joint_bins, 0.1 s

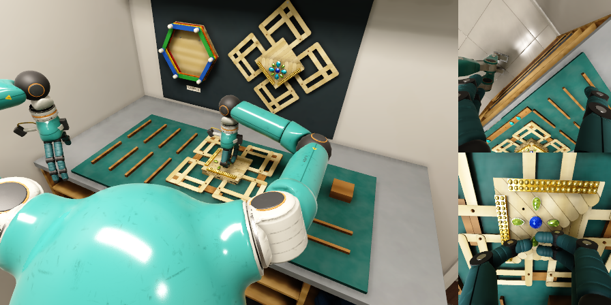R joints 94 51 -58 89 82 -97 76, 554 -148 852, -1 -1 -100, 95 -33 0, 4, tips 0 -12 130, 12 9 131, -12 10 131. L joints 120 105 -82 125 -71 90 66, 392 338 980, 1 0 -100, 94 33 1, 126, tips 0 88 138, 12 -86 139, -12 -87 139. Torso joints 401. Base. Camera -246 -155 1507, 80 1 -60, 3 -100 2

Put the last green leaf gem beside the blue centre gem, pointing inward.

126 129 129 130 128 130 130 0 128 128 128 128 128 128 128 128 128 128 128 128 128 128 128 128 255 128 128 128 128 128 128 128 128 128 128 128 128 128
